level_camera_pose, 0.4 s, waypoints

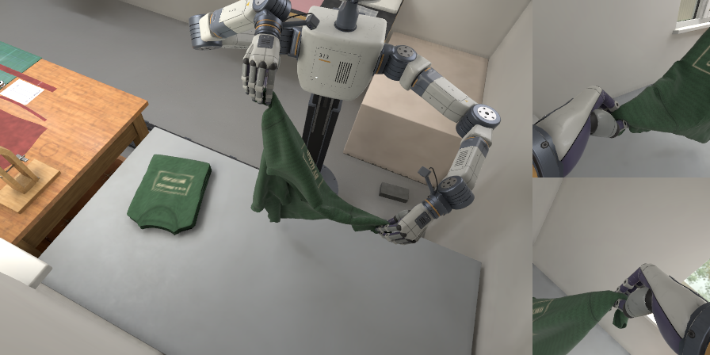R 20 552 581, -6 87 -50, -12 -50 -86, 1, tips 14 36 125, 21 52 126, 3 53 127, -13 48 122, -28 49 109. L 376 891 400, -54 83 13, 52 21 83, 0, tips 15 -40 125, 22 -51 126, 5 -49 126, -12 -46 122, -28 -49 109. Base. Camera 1299, 3 84 54, 100 -4 0
R505638395494587450488450414001t500500500i500500500m500500500r500500500l500500500 L594723350446583513552521583000t500500500i500500500m500500500r500500500l500500500 B500500500

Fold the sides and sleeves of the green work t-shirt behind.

R504643400493588453487452413000t507543476i497475487m502486492r500499500 L607708349450587503550526583000t506458476i496526487m500514492
